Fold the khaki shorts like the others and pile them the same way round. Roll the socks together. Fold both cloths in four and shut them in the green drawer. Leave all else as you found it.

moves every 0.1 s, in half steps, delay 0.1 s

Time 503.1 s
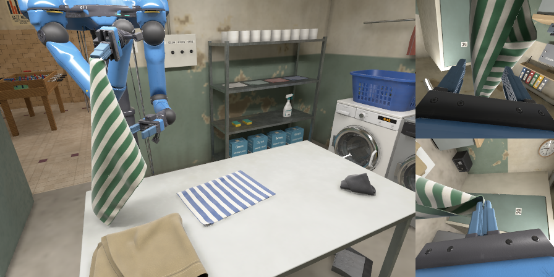C522 R417511436490534407506406465002e387560508 L425584467459500409591500459069e424581596

hold
hold
hold
hold
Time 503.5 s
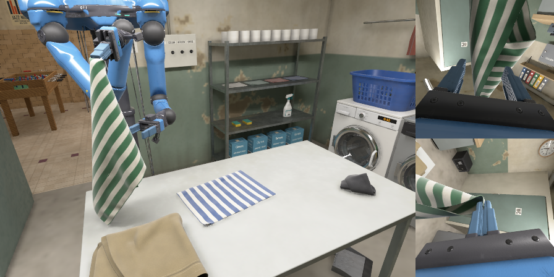C522 R417511436490534407506406465002e387560508 L425584467459500409591500459069e424581596

hold
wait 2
R502496502500490498500 L501504504500498500500
R506492503500482498500 L504508511500496500497
R506490503498478500500 L503512515500494500500
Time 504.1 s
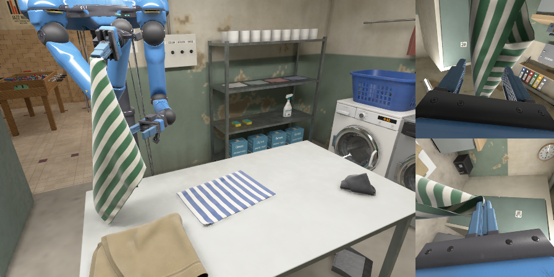C522 R417511436495534406507406465002e386561507 L425584468460500408592500460069e423581597

R504490503498478500500 L505514517
R504488503500478500500 L507514518500496500500
R506488503500476500500 L507516518500494500500
R506488503500478500500 L507518518500494500497
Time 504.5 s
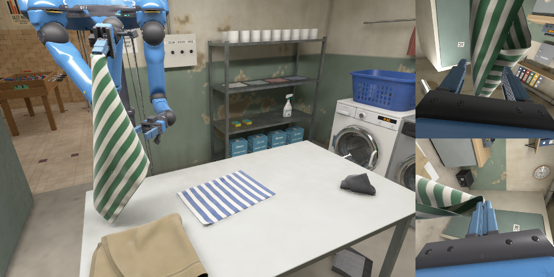C522 R419508436512534407513406468002e384562506 L427587471464500407593500464066e422580601

R505486505500478500500 L507518518500496502496
R507486505500478500500 L507518516500496500500
R506486503500478500500 L506518513500496500500
R506486503500478500500 L503516509500496500500
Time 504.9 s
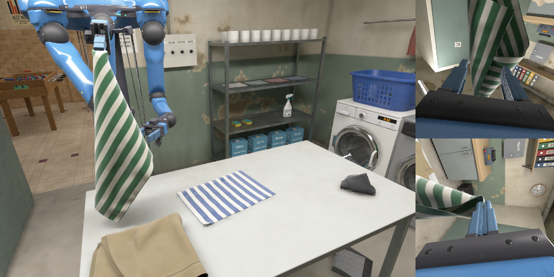C522 R420506437527534410519406470002e383562503 L428591475467500406594500467062e420579604

R506486503500476500500 L501516504500496500496
R506488503500476500500 L502518500
R506488503500478500500 L500518498
R506488503500478500500 L499518494
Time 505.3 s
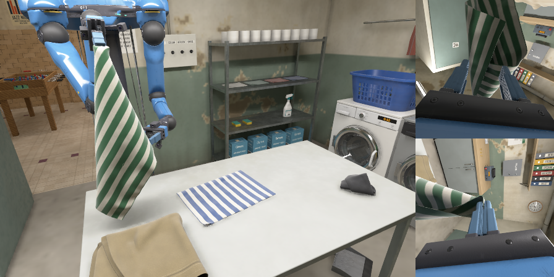C522 R421503438543534416523406474002e381561499 L429595476469500405595500469058e420579605

R508486503500478500500 L499520492500500500497
R508484501500478500500 L500518490
R506486503500476500500 L500518488
R506488503500476500500 L499518486
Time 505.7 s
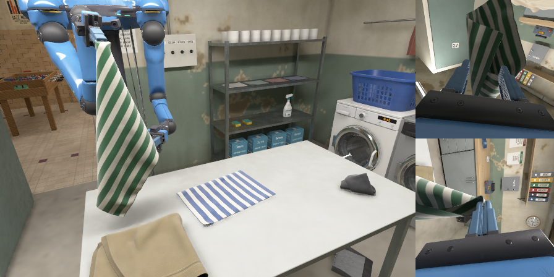C522 R423500439556534425528406478002e379558493 L429600474469500405595500469055e421579603

R506488503500478498500 L499516486500500500497
R506488503500478498500 L500514488
R506488503500476500500 L500514490
R503490505500476500500 L499512492
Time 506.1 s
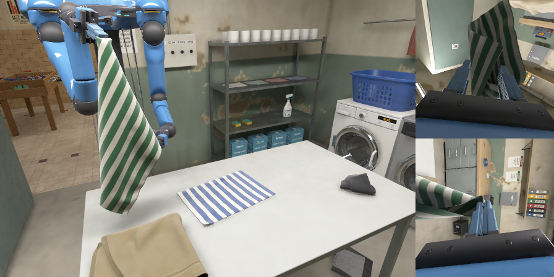C522 R424497439569534436530406483002e376557487 L429603471469500405595500469052e422581599

R503494505500480500500 L499508494
R502496502500488500500
L500500500500500500497
L500500500500500500497
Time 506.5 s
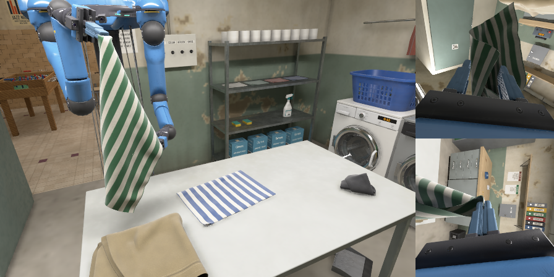C522 R425496440576534445532406487002e373555482 L429605469469500405595500469052e423581598

hold
L500500502500500500497
hold
hold
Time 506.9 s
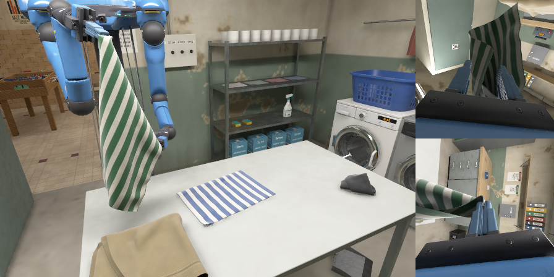C522 R425496440576534445532406487002e373555482 L429605470469500405595500469049e423581598

hold
hold
hold
hold
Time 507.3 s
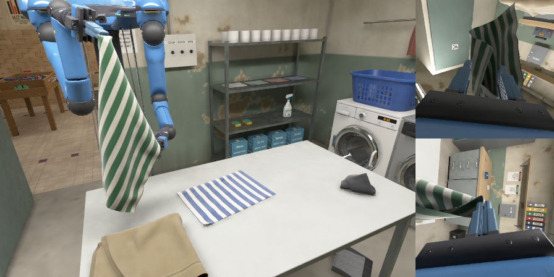C522 R425496440576534445532406487002e373555482 L428605469469500405595500469049e423581598

hold
hold
hold
hold
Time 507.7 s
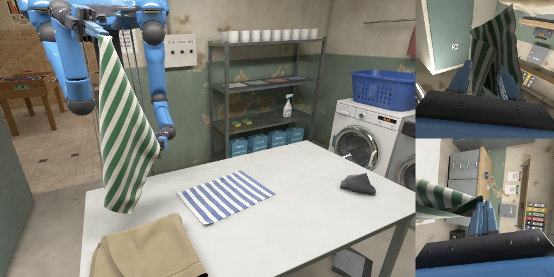C522 R425496440576534445532406487002e373555482 L429605470469500405595500469049e423581598

hold
hold
hold
hold
